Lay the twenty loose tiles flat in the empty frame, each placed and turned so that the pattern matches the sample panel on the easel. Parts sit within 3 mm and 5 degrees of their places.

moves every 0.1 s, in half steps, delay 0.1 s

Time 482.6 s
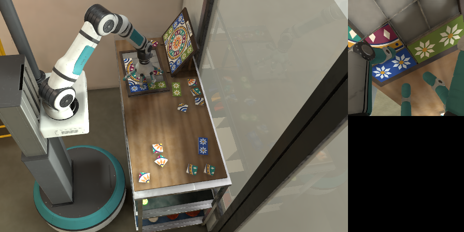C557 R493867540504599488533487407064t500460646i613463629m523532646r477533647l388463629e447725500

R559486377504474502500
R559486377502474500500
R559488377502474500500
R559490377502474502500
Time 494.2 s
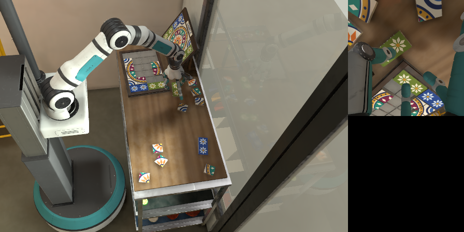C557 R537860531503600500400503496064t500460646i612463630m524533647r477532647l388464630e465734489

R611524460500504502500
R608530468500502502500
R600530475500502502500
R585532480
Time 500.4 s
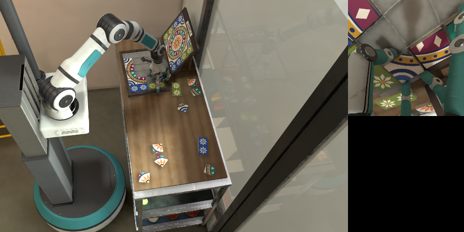C557 R512876560511599502597489524057t500463647i606466636m521529647r479529647l401468640e456741507

Rm503504500
Rt500496500m502502500
R498498498t500497500
Rt500497500m500499500
hold
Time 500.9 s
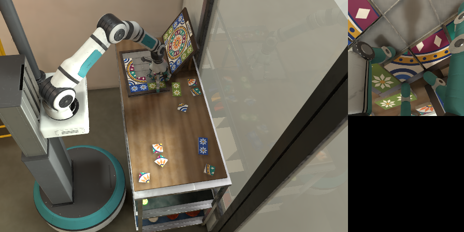C557 R512877560511599502597489524066t500458646i606466636m524532647r476532647l401468640e456741507

hold
R498500498t500499500
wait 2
R498486498i507498493r501500499l486495489
R500472496t500503500i506498495m497497499r502498499l489496491
R509462481t500504499i502499498r503497499l496498497
R519462461500502500500i495502504l505502504
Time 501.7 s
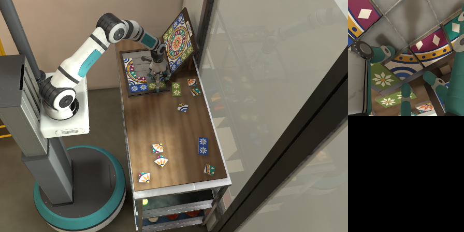C557 R512873560511599502596489524063t500459646i611464631m523531647r477531646l391465632e455738505

R533466431500506502500t500500501i502499498m501502500r499502500l496499497
R545470408498508502500t500499501
R558476391498508502500
R562482381500508504500
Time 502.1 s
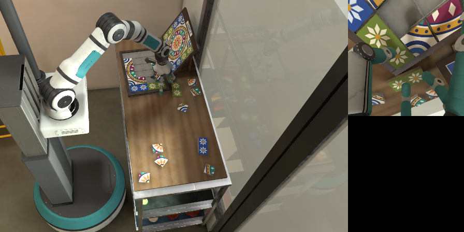C557 R521867544510600501598490520063t500460647i611464630m523531646r477532646l388464630e459732495

R563486377500508504500i501500499
R563488377498508502500
R563490377498508502500
R563492377498508504500
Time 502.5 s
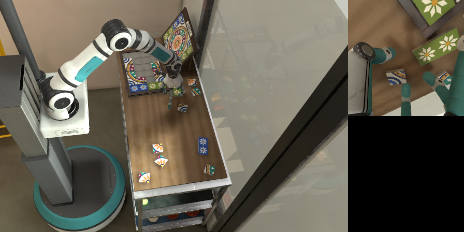C557 R535864518507600501599493514064t500460647i613463629m523532646r477532646l387463630e466731482

R565496377498508504500
R563500377498510502500
R563502377500510502500
R563502377500508502500
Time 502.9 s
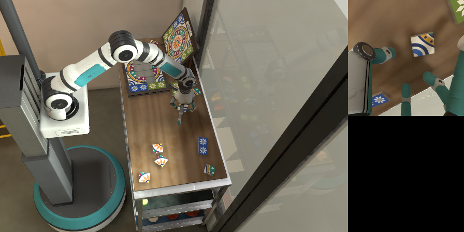C557 R549864492504600500600496508064t500460647i613463629m523532646r477532646l387463630e473734470

R563508377498508502500
R563510377498508502500
R563514379500508502500
R560520383500508502500
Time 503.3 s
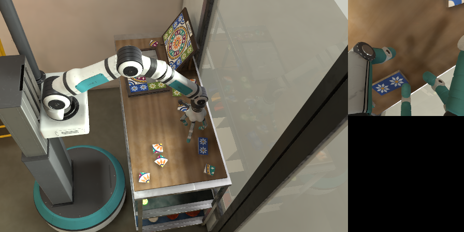C557 R563866466502600500600498502064t500460647i613463629m523532646r477532646l387463630e481744457

R551526400500508502500
R539528423500506502500
R525524452
R510516475498502498500
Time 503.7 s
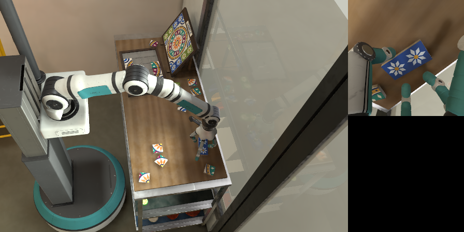C557 R574872447499600501600501497064t500460647i613463629m523532646r477532646l387463629e487757449

R501508492
hold
hold
hold
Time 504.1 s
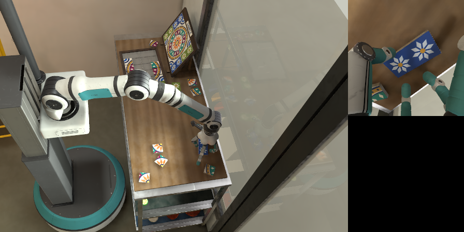C557 R574874445500600500600500496064t500460647i613463629m523532646r477532646l387463629e487758448

hold
hold
R500496500
R500496502
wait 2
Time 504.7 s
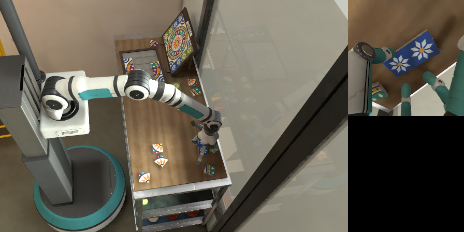C557 R575873446500600500600500496064t500460647i613463629m523532646r477532646l387463629e487758449

hold
R496518498
R496536498t500502500m499499500r500499500
R498536498t500505500m497496500r502497500
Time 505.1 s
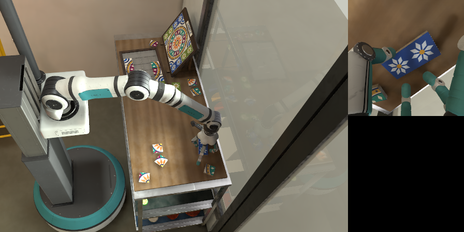C557 R574878446500600500600500496064t500460647i613463629m523532646r477532646l387463629e488761449

R500520498t500505500
R498508498t500505500r502497500
R498502500t500501500m498497500r502497500
Rt500502499m500499500r500500501
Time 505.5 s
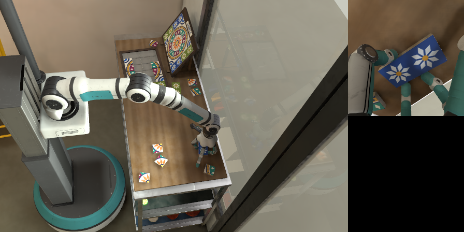C557 R575881446500600500600500496055t500464647i613463629m521529647r479529646l387463629e488763449

Rt500505498i497501503m498497499r502498499l501500501
Rt500506498i494502505m498496499r502497499l505502504
Rt500507498i494502505l507502506
R498488500t500506498i494502505l506502505
R496468500i494502505l506502505
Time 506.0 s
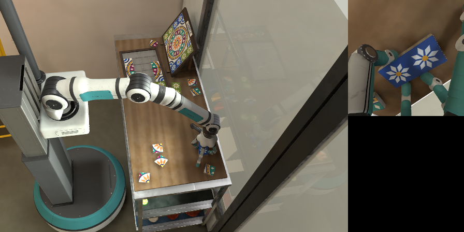C557 R575881446500600500600500496054t500466646i607465634m520528647r479529646l393465634e488763449

R493452509i494502505m497495498l506502505
R484448523500504502500i494502504l506502504
R469454546500510502500i494502504l503501502
R455464571500514502500
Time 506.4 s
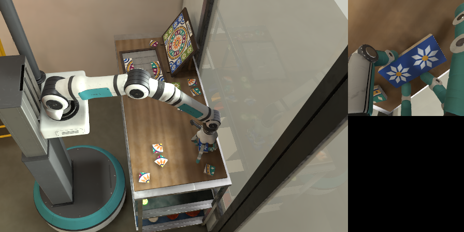C557 R573873448500600500600500495054t500466646i601467639m520529647r480529646l398467639e486756450

R443476592500518502500i495501503r501496499l502501501
R435488605500520502500
R432494609502522502500l503501502
R432494609502522502500i498501501m498495499r502497499l503501502
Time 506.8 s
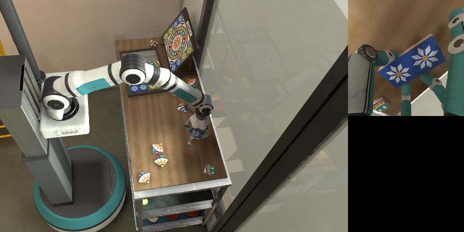C557 R560868469499600500598501481054t500466646i595469642m520529646r479529646l402468641e479742462

R432494609502522502500
R432494609500520504500
R432494609500520504500
R434494609502522502500
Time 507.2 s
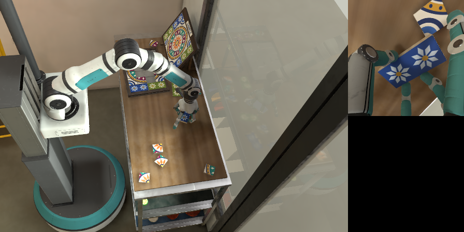C557 R545867493497600500594503465054t500466646i594469643m520529647r479529646l404469642e473736474

R434496609502524502500
R436496611502524502500
R436496611504524502500
R438496611504524502500
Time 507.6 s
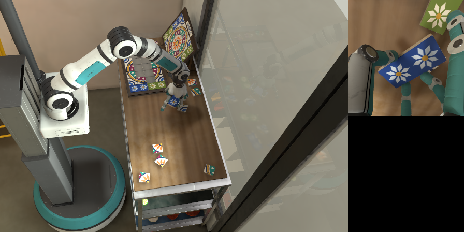C557 R532867517497600501586504449054t500466646i594469643m520529647r479529646l404469642e467733485

R442496607502524502500
R449498598502524502500t500505499m498494498r501497499
R453500592502522502500
R455500592502522502500
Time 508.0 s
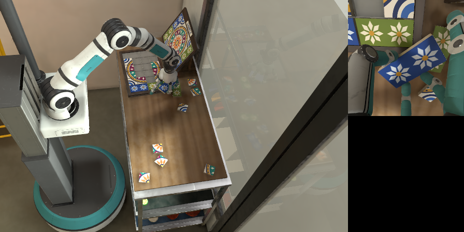C557 R520867540496600503576505435054t500466647i594469643m520528647r479529646l404469642e461734495

R453498596504524502500
R453498598504526502500
R453500602502528502500
R452502606502528502500
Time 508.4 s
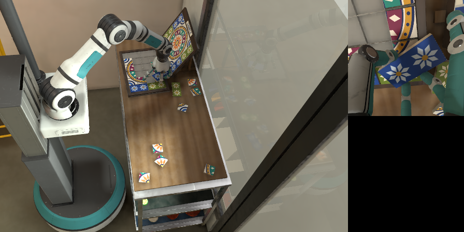C557 R511867558496600505564507424054t500466647i594469643m520528647r480529646l404469642e457737503

R452500610504528500500
R450498612504528500500
R448502612504530502500
R448506614504530502500
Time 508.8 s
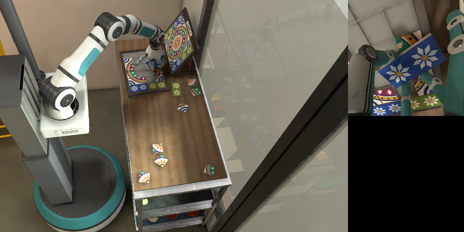C557 R499868585496600507544508411054t500466647i594469643m520528647r480529646l404469642e450747516

R455510604502528500500
R464514585502522500500
R474516556504516500500
R484512529504508500500
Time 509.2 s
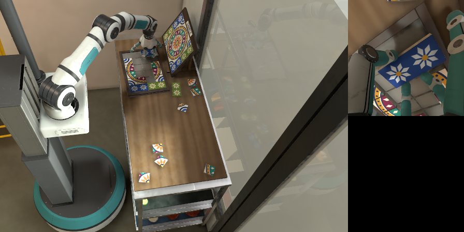C557 R490871606497600509527509404054t500465647i594469643m520528647r480529646l404469642e446759524

R493506513502504500500
hold
hold
Rt500506498r500497500
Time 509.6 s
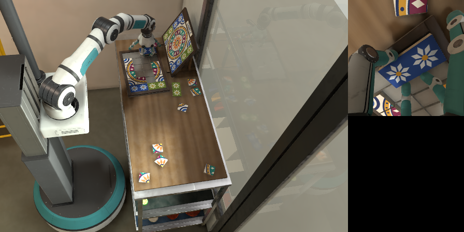C557 R489873609497600509524510403054t500466647i594469643m520528647r480529646l404469642e445761525

hold
hold
hold
R498496496
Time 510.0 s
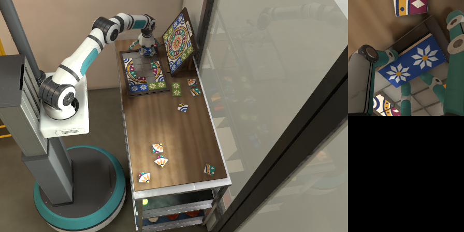C557 R489873609497600510524510403054t500466647i594469643m520528647r479529647l404469642e445761525

R498496494
hold
R500496498
hold
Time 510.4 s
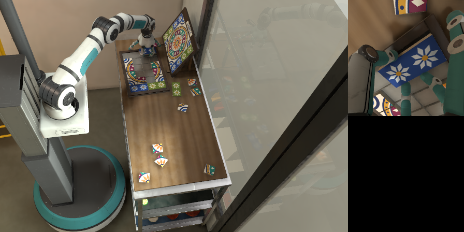C557 R489873608497599510524510403054t500466647i594469643m520528647r479529647l404469642e445760525

R500498498
R498506498500500498500
R498514498t500504498m499496498r500498499
R498516496500500498500t500501500m500499500r500499500
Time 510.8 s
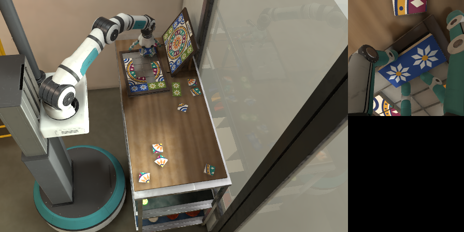C557 R489875609498600509524510403054t500465647i594469643m520528647r479529647l404469642e445762526

R500512496t500499500m500501500r500501500
Rr499501500
Rt500499500m501501500r499501500
Rr499501500
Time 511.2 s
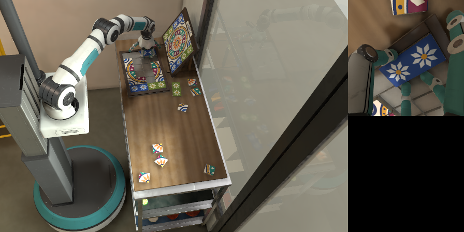C557 R489877608498600509524509403057t500464647i594469643m521529647r478530647l404469642e446763526

Rt500496500i504499497m503503500r498503500l496499497
Rt500496500i509497494m503503500r498503500l492497494
Ri509497494l492497494
Ri509497494l490497493
Ri508497494l492497494
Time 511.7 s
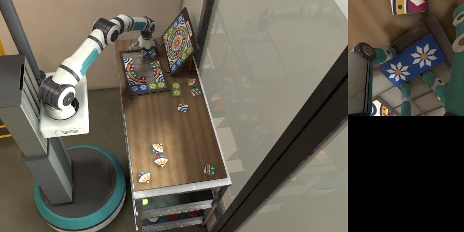C557 R489877608498600509524509403064t500460647i603467637m523532647r476532647l396466636e446763526

R498496496i507498495l493498495
R498484496i505498496
R500470494i504499497l498499498
R502462478500498500500i503499498l499499499
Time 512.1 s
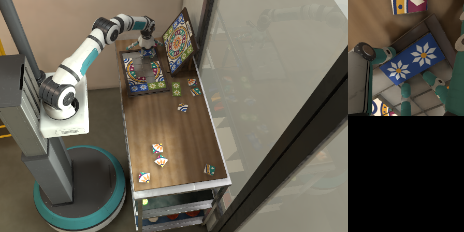C557 R489874608498600509524509403064t500460647i610464632m524532647r476532647l389464631e445760525

R505462456500496500500l498499498
R509464425500492500500i501500499
R515470399500488500500
R517476378498486500500i503499498
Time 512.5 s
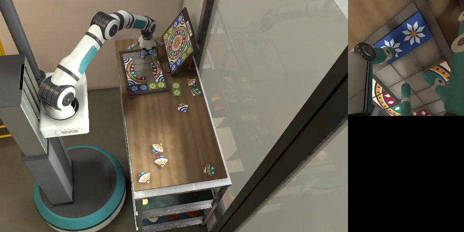C557 R492867594498600510529510405064t500460647i611464631m524532647r476532647l387463629e446745518

R518482368496484498500
R518484366496484498500i502499498
R518484364498484500500
R518486364498486500500
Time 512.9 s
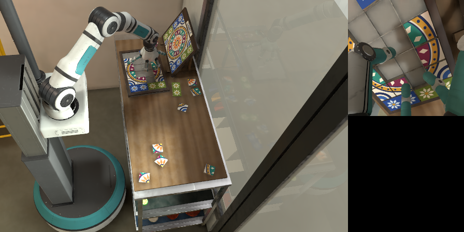C557 R496864566498600508540508409064t500460647i614463628m524532647r476533647l387463629e449730505

R518488364496486500500
R518490366496484500500
R518492364496484498500
R520494364496484498500
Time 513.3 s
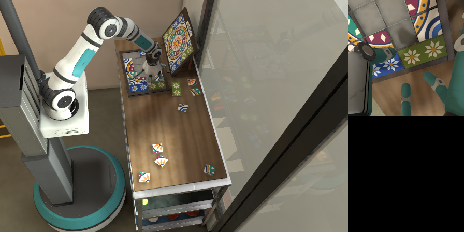C557 R500862541497600507549507413064t500460647i613463629m524532647r476533647l387463629e450723495

R520494364496484500500
R520496364496486500500
R518498364498486498500
R518500364498484498500
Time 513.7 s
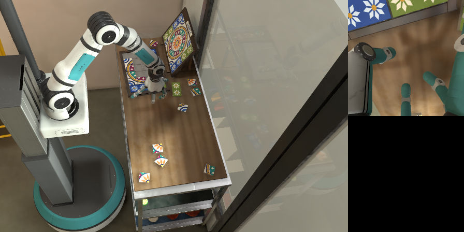C557 R505862512497600505559505419064t500460647i613463629m524532647r476533647l387463629e453717481

R518502364496484498500
R520506364496484498500
R520508366496484498500
R520508364496486498500
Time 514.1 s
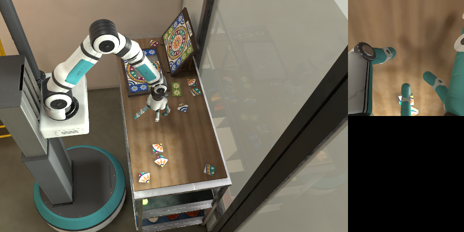C557 R510863480498600503569504428064t500460647i613463629m524532647r476533647l387463629e456715464

R520508364498486498500
R520510364498484498500
R520514364496484498500
R520518366496486498500
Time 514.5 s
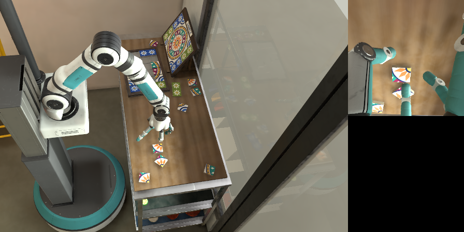C557 R514865451499600502577502436064t500460647i613463629m524532647r476533647l387463629e460717451

R521522372496486498500
R516526391498488498500
R514528415498490498500
R508524447498494498500
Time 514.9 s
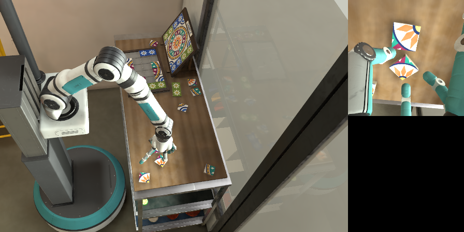C557 R517870429499600501582501443064t500460647i613463629m524532647r476533647l387463629e463721441

R504518474
R501510490
hold
hold
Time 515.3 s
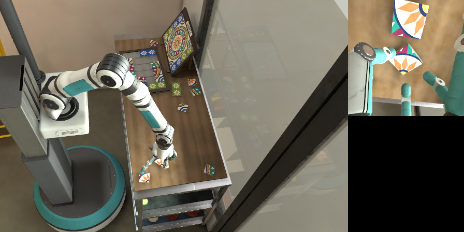C557 R519874424500600500583500444064t500460647i613463629m524532647r476533647l387463629e466724436

hold
hold
hold
R498498502
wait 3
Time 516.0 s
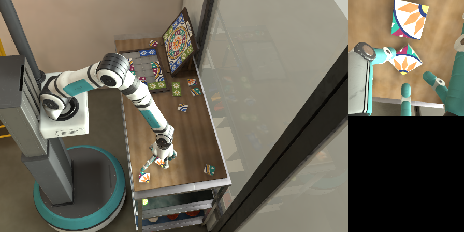C557 R518874424500600500583500444064t500460647i613463629m524532647r476533647l387463629e466724436

R498518500
R500536500t500503500m499498500r501498500
R500534500t500506500m497496500r503496500
R500520500t500506500m497496500r503496500
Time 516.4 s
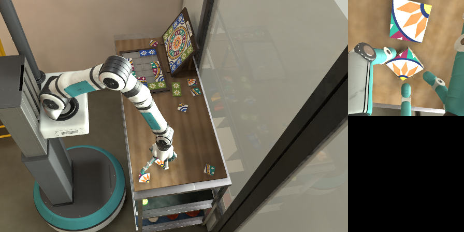C557 R519879424500600500583501444060t500463647i613463629m523531647r477531647l387463629e469728436

R498508500m497496500r503496500
R498502500t500503498i499501501m499498499r501499499
Rt500504498i496501503m498498499r501498499l503501503
Rt500506498i495502504m498497499r502497499l505502504
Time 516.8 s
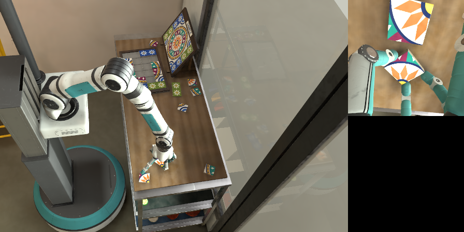C557 R519880424500600500583500444055t500465646i611464630m521529647r479529646l388463630e470729436

R498496500i494502505r502496499l505502505
R498480500i494502505m498496499l504501503
R498460504i495502504l505502504
R495448520500502498500i494502504
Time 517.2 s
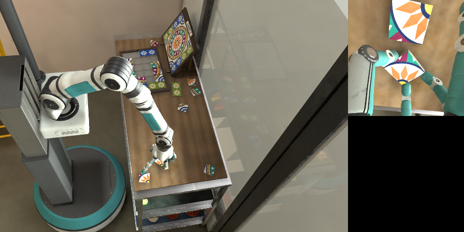C557 R519877425500600500583500444054t500466647i605466636m520529647r479529646l394465635e468726436

R491448541500504500500l504502503
R487454573498510500500i497501502l504501502
R483464601498514498500
R479474622500516498500i499500501m499496499l502500502
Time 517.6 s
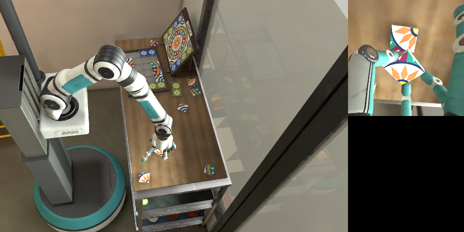C557 R516867439501600499579499439054t500466647i600467639m520529647r479529646l399467638e461718446

R477482630500518498500
R476486634500518498500
R476486636500518498500r501496499l498499498
R476488636500518500500l496499497
